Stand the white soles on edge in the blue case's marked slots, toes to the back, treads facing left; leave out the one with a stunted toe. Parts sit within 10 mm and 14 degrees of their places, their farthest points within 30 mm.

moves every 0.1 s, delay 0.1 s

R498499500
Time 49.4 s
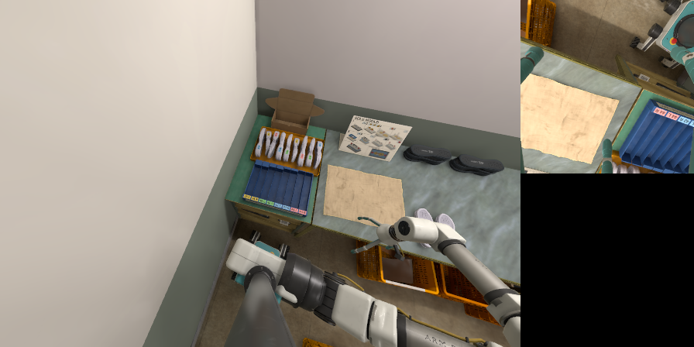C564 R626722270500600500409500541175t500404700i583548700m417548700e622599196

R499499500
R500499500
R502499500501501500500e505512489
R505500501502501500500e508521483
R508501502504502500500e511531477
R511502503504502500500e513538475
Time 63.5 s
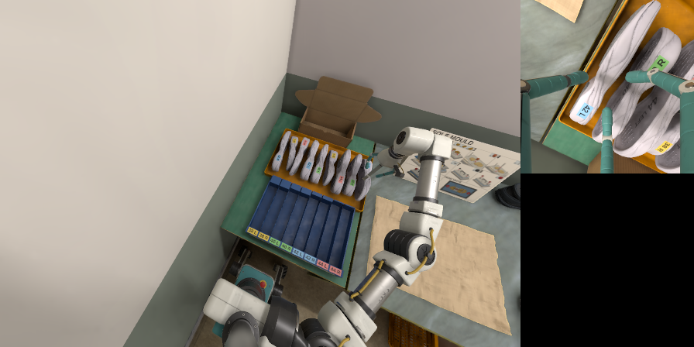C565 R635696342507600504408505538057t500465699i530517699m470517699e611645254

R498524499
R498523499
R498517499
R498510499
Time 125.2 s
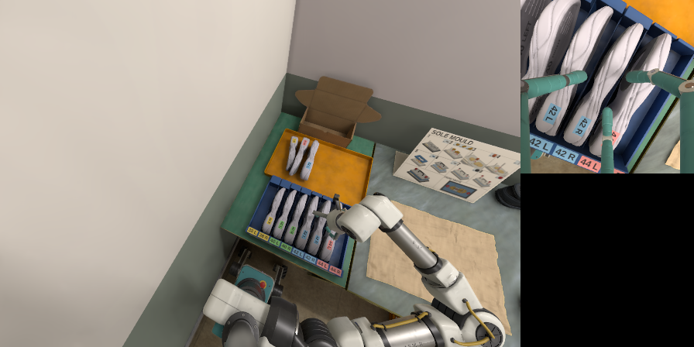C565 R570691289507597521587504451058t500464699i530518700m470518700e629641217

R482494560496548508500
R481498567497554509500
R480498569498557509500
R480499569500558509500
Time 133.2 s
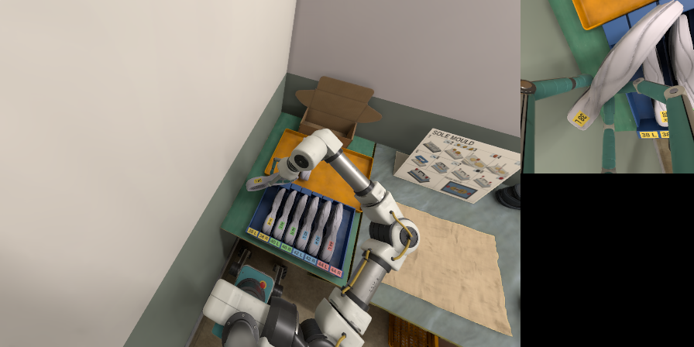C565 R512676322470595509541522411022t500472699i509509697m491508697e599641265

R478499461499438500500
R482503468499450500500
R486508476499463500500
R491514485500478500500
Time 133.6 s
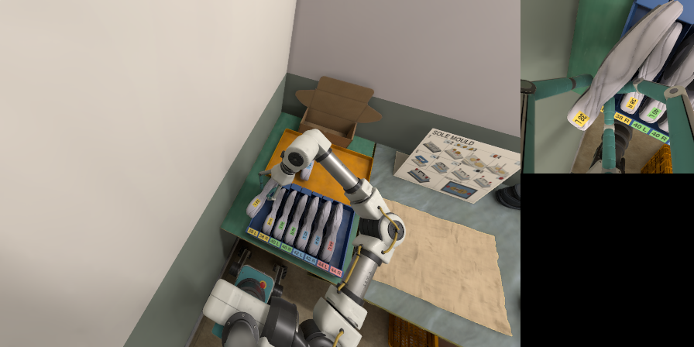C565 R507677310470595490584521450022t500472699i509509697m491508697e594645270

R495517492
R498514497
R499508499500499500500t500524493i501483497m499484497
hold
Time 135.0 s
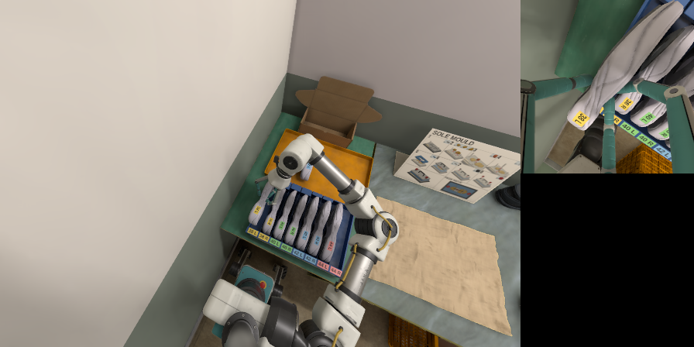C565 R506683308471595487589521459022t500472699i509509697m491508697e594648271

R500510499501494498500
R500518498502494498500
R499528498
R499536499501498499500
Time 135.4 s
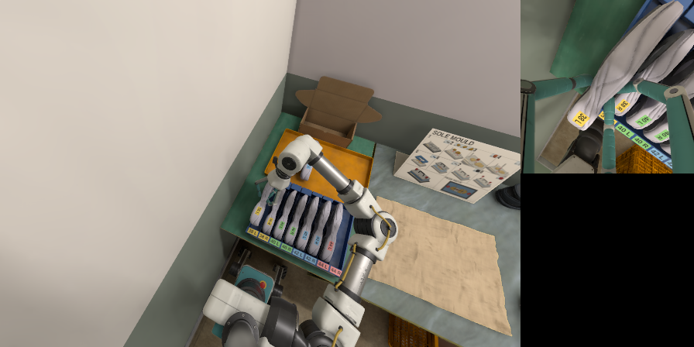C565 R506687308473595486591520464022t500472699i509509697m491508697e594650271

R499542499
R499543499
R499538499
R499531499
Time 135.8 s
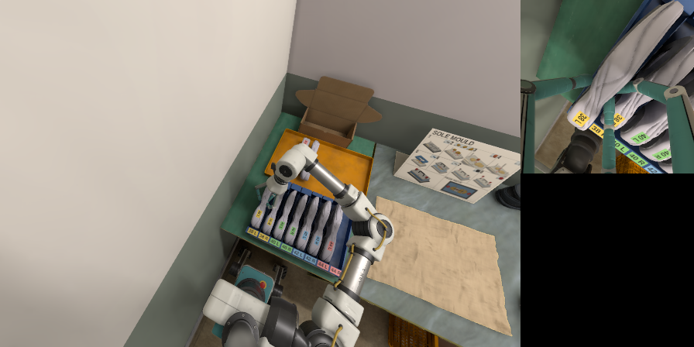C565 R506700308474596486592520465022t500472699i509509697m491508697e595658270

R499523499
R499516500
hold
hold
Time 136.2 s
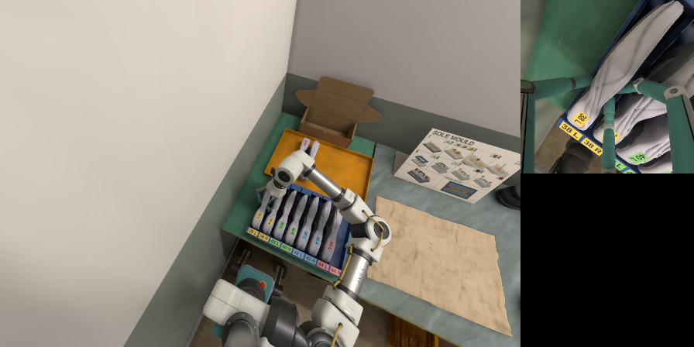C565 R507708308474596486592520465022t500472699i509509697m491508697e596662269

hold
Rt500519495i498493498m500489498
R498498499t500506499i500496500m500496500
R498498499500500499500t500499500i501500500m499500500
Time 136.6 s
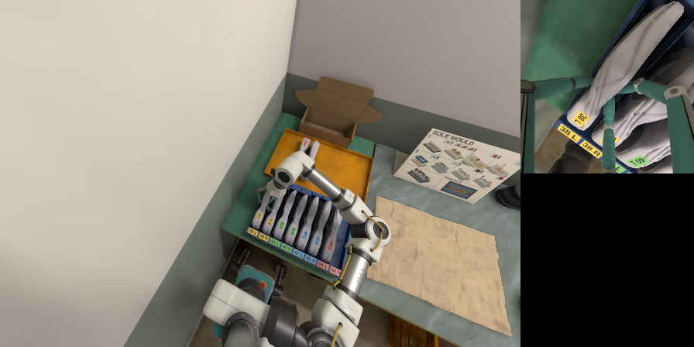C565 R507708308474596486592520465023t500472699i508510697m491509697e596662269

R498498499499499498500t500498500i502500500m499500500
R498498500498499495500t500498500i502501500m498501500
R498497500498498493500t500498500i503501500m498501500
R498497500497498491500t500495500i508503501m492504501
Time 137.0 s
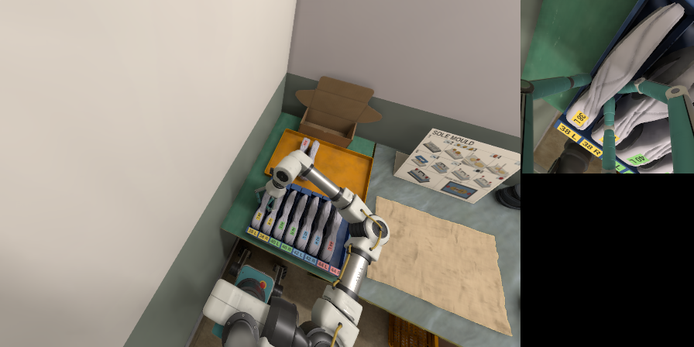C565 R506708308478596485593516466028t500469699i510511697m489510697e593660271

R498495499497498490500t500491500i517507502m482508502
R499490499t500493500i516506502e488482508
R499482499t500498500i512504501m489504501e494474504
R500468499t500502500m496501501e499466500
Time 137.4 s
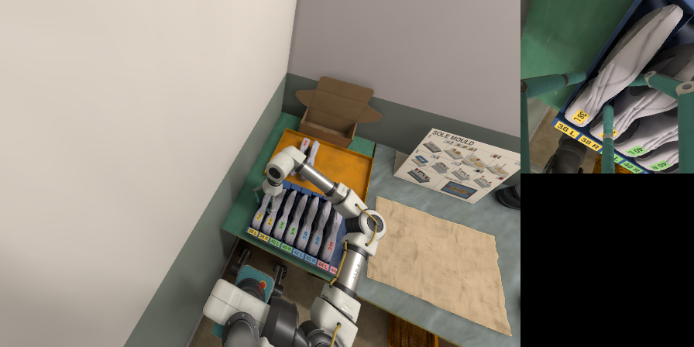C565 R507706308487597482594507467057t500461699i528517699m472517699e590654274

R500457501500502499500t500504500e499464499
R504456507500510500500i501500500m499500500
R509463514501521500500i501500501m499500500
R519476526501537500500
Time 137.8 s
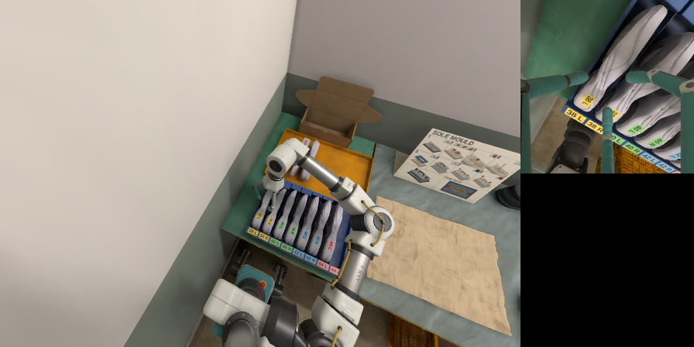C565 R509693310486597483591506459057t500465699i530517699m470517699e590644273

R527488536501550500500
R531495543501561500500
R533498547502566499500
R534499548502569499500
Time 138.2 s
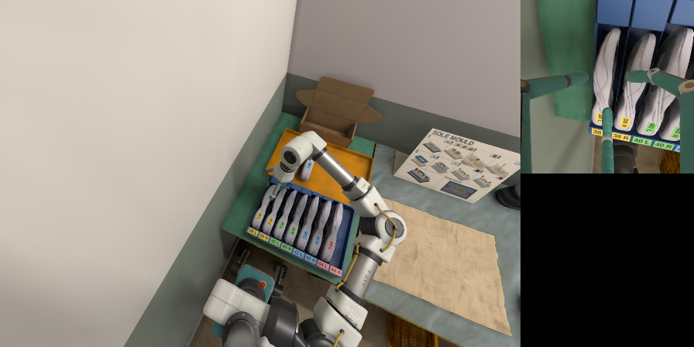C565 R517690323479598495551507414058t500465699i530517700m470518700e596641268

R533498549502570499500
R533499549501571499500
R532499549501571498500
R531499550501571498500
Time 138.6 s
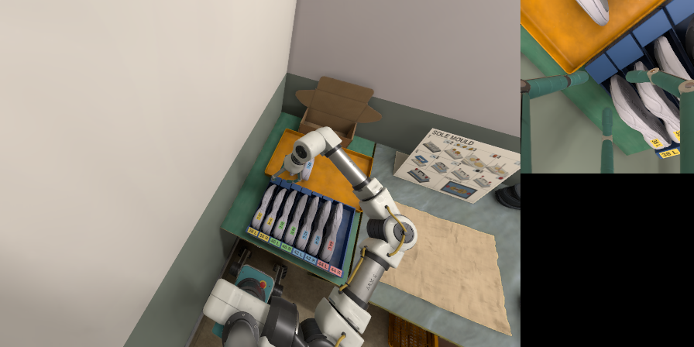C565 R529690340483598512476507403058t500465699i530517700m470518700e598638266

R530498550501570498500
R530498551501570498500e473481516
R531499552500570498500e465485521
R531499553500571498500e455487526
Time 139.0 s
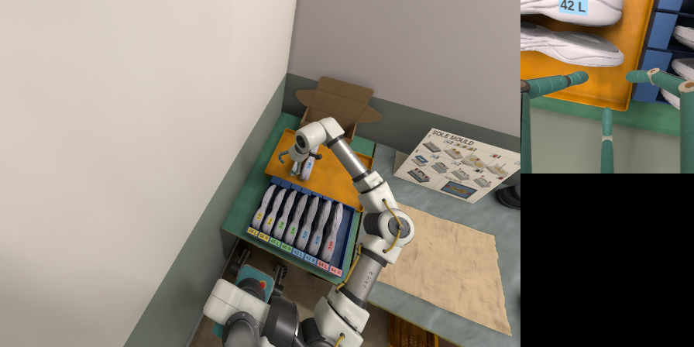C565 R540690358498598519415508449058t500465699i530517700m470517700e590632271

R530500552500569498500
R528501547500563498500
R524503540500555498500
R517505529500541499500
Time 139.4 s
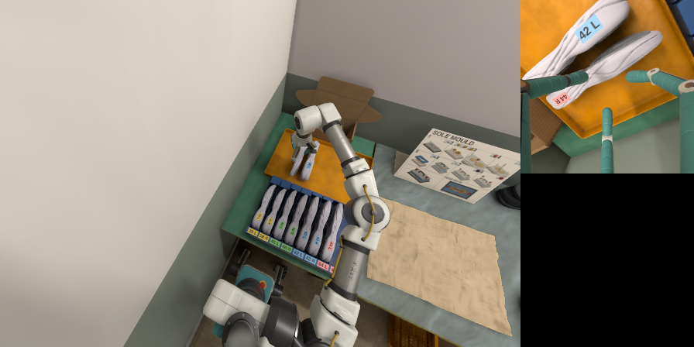C565 R551691373512598513402510518058t500465699i530517700m470517700e572630280

R512507519500528499500
R506504510501515499500
hold
hold
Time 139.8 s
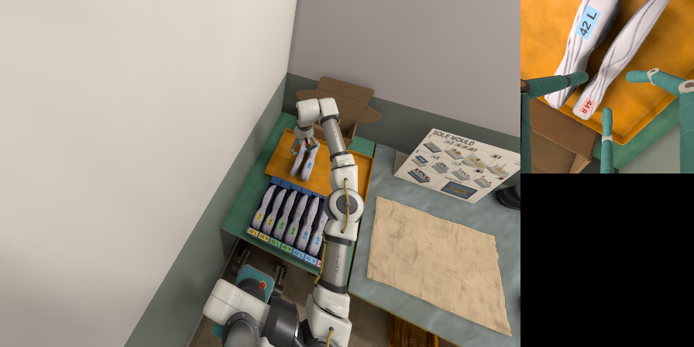C565 R555693378516598510410510542058t500465699i530517700m470517700e562632283

hold
hold
R499506498500499500500
R498514498
R498524498
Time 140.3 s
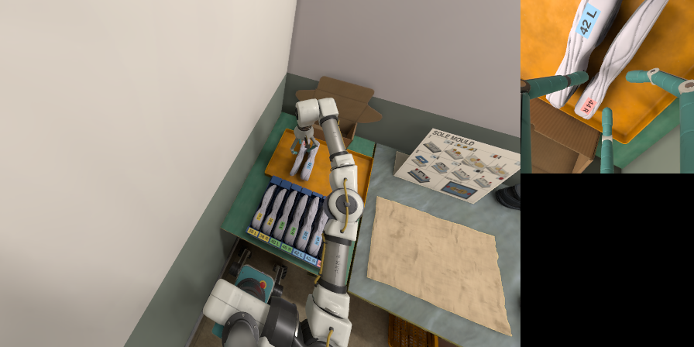C565 R555693378516598510410510542058t500465699i530517700m470517700e563633283

R498529498500499500500
R499528499
R499524499
R499519499
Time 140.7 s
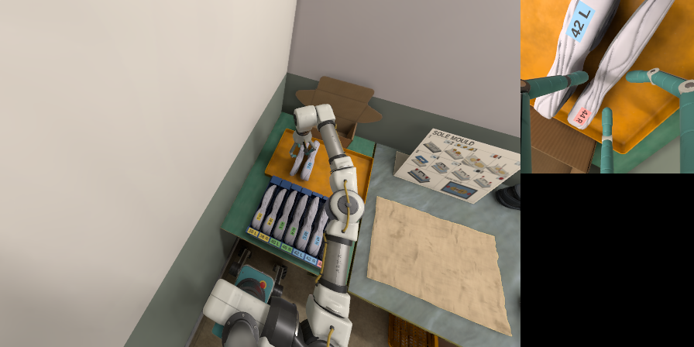C565 R554702378516598510409510541058t500465699i530517700m470517700e566637283

R498513499
hold
hold
hold
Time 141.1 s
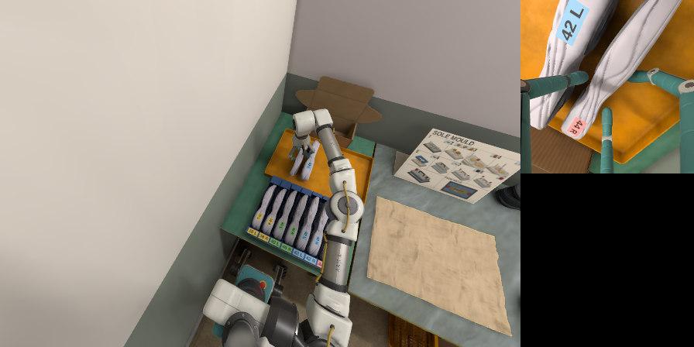C565 R554707378516598510409510541058t500465699i530517700m470517700e566639284

hold
hold
hold
R499499498
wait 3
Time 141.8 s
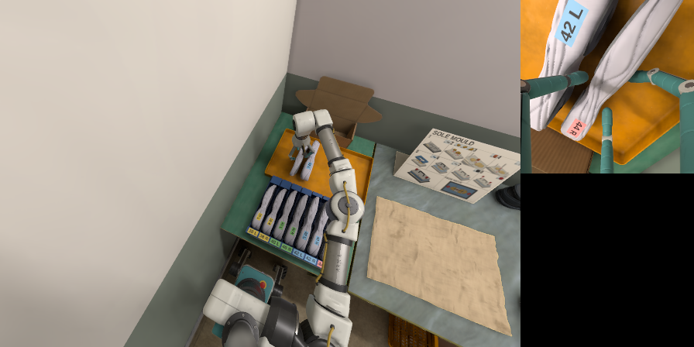C565 R554707378516598510409510541058t500465699i530517700m470517700e567639283

R500500498t500503500i497498500m503499500
R501501498t500508500i492496500m507496500
R501501497t500512500i489494500m510494500
R501501498t500512500i489494500m510494500
R501500498t500502499i497498499m503498499
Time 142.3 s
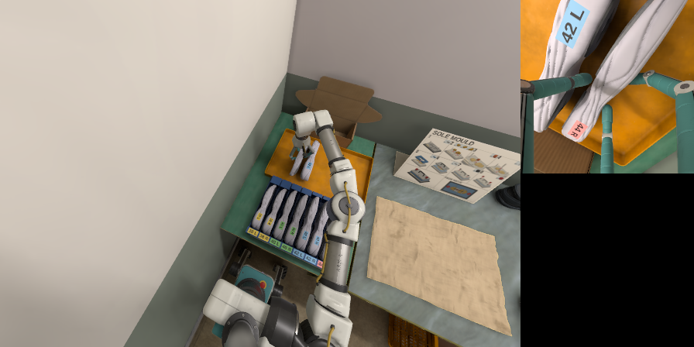C565 R555708377516598510409510541040t500474700i522513700m477514700e568639283

Rt500507497i491494496m510493496
Rt500514494i482488492m518488492
Rt500518495i480487492m520487492
Rt500520494i483486493m517487493
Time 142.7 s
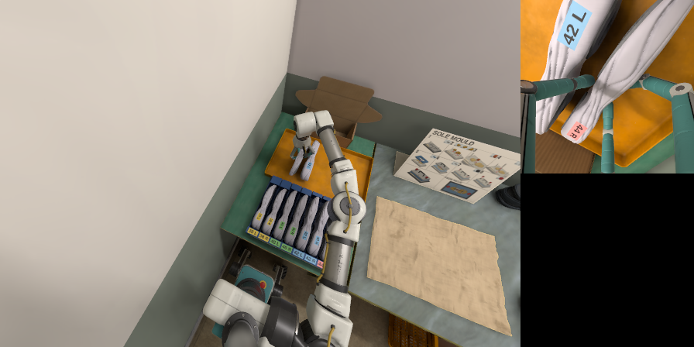C565 R555708377516598510409510541028t500475698i513511697m486511697e568639283

R498497499i485486493m513488495
R498491499500500499500m512488495
R498482499i488487494
R497465498499500498500
